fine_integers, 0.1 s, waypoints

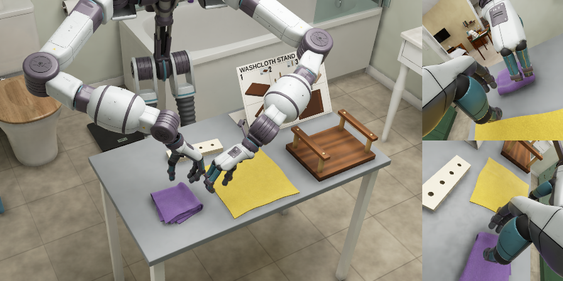R 632 -116 885, 6 -26 -96, 3 97 -26, 49, tips 21 23 153, 33 93 154, 9 93 154. L 710 -7 889, 3 -26 -96, -37 89 -25, 50, tips 21 -23 153, 34 -93 155, 9 -93 154. Base. Camera 1981 -495 2221, -72 26 -64, 32 95 2
63190,-11639,88505,264,30501,-4024,4940,2122,2310,15324,3338,9298,15442,880,9281,15435,70986,-705,88854,5855,-30383,4148,4984,2133,-2278,15333,3374,-9277,15495,884,-9328,15444,0,0,0

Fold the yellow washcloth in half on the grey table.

63500,-10334,89701,5014,30725,-3291,4965,2136,2281,15326,3335,9306,15439,876,9290,15431,69742,6220,88681,10491,-29582,3262,5005,2142,-2240,15337,3370,-9266,15492,882,-9332,15439,5,7,-3
